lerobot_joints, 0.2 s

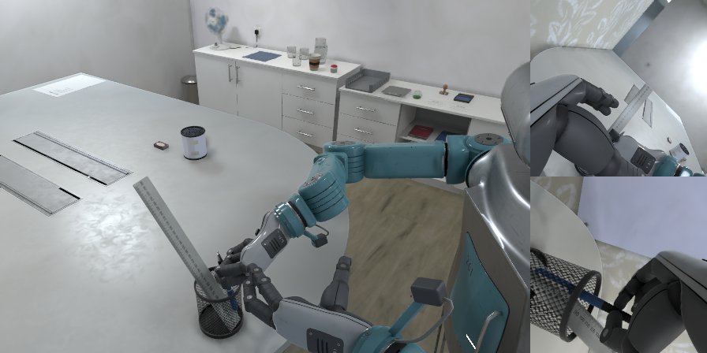R joints 91 13 -73 97 30 -66 -13, 615 52 135, 84 -18 -51, 21 98 0, 0, tips 18 35 107, 19 54 108, 7 44 67. L joints 46 41 6 126 80 -71 89, 479 187 269, 11 -99 -12, -99 -13 10, 96, tips 15 12 123, 21 -106 124, 4 -106 125. Torso joints 271. Camera 488 581 642, 7 -86 -51, -100 -7 -1
{"right_j1.pos": 90.8, "right_j2.pos": 12.5, "right_j3.pos": -72.8, "right_j4.pos": 97.3, "right_j5.pos": 30.2, "right_j6.pos": -65.8, "right_j7.pos": -12.8, "right_grip.pos": 0, "right_thumb_x.pos": 18.4, "right_thumb_y.pos": 34.8, "right_thumb_z.pos": 106.5, "right_index_x.pos": 18.7, "right_index_y.pos": 54.4, "right_index_z.pos": 108.1, "right_middle_x.pos": 6.5, "right_middle_y.pos": 44.0, "right_middle_z.pos": 67.0, "left_j1.pos": 46.2, "left_j2.pos": 41.4, "left_j3.pos": 5.8, "left_j4.pos": 126.2, "left_j5.pos": 80.4, "left_j6.pos": -70.9, "left_j7.pos": 89.2, "left_grip.pos": 100, "left_thumb_x.pos": 15.1, "left_thumb_y.pos": 11.9, "left_thumb_z.pos": 123.1, "left_index_x.pos": 21.2, "left_index_y.pos": -105.6, "left_index_z.pos": 124.3, "left_middle_x.pos": 4.1, "left_middle_y.pos": -106.1, "left_middle_z.pos": 125.3, "t1.pos": 270.6}

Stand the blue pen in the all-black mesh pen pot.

{"right_j1.pos": 89.6, "right_j2.pos": 12.7, "right_j3.pos": -73.4, "right_j4.pos": 97.8, "right_j5.pos": 28.8, "right_j6.pos": -65.4, "right_j7.pos": -12.1, "right_grip.pos": 1, "right_thumb_x.pos": 18.8, "right_thumb_y.pos": 37.3, "right_thumb_z.pos": 105.5, "right_index_x.pos": 19.3, "right_index_y.pos": 50.8, "right_index_z.pos": 106.5, "right_middle_x.pos": 6.5, "right_middle_y.pos": 44.1, "right_middle_z.pos": 66.8, "left_j1.pos": 46.2, "left_j2.pos": 41.4, "left_j3.pos": 5.8, "left_j4.pos": 126.2, "left_j5.pos": 80.4, "left_j6.pos": -70.9, "left_j7.pos": 89.2, "left_grip.pos": 100, "left_thumb_x.pos": 15.1, "left_thumb_y.pos": 11.9, "left_thumb_z.pos": 123.1, "left_index_x.pos": 21.2, "left_index_y.pos": -105.6, "left_index_z.pos": 124.3, "left_middle_x.pos": 4.1, "left_middle_y.pos": -106.1, "left_middle_z.pos": 125.3, "t1.pos": 270.6}
